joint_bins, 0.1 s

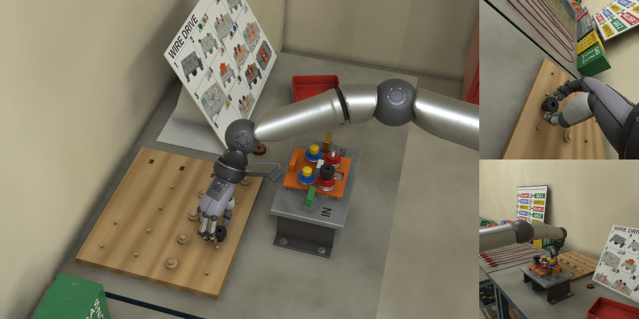R joints 100 22 52 45 -26 -50 -60, 658 -106 50, 0 0 -100, 52 86 -1, 34, tips 13 16 104, 20 63 105, 6 63 105, -8 34 55. Torso joints 695. Base. Camera 534 732 1075, 7 -71 -70, -99 -10 1

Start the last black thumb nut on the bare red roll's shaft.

128 128 128 128 128 128 128 111 128 128 128 128 128 128 128 128 128 128 128 128 128 128 128 128
